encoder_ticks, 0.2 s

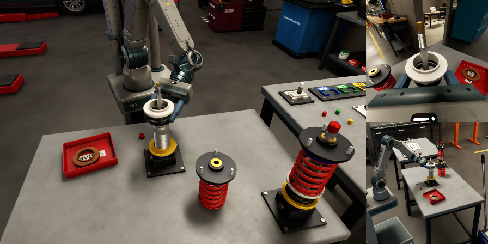R joints -4 20 10 119 -95 61 -46, 596 -75 206, 56 -74 -37, -80 -61 1, 75. Torso joints 371. Base. Camera 1134 -256 618, -71 34 -62, 43 90 0
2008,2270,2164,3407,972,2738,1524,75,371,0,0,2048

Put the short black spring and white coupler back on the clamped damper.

2001,2317,2158,3424,933,2747,1595,64,371,0,0,2048
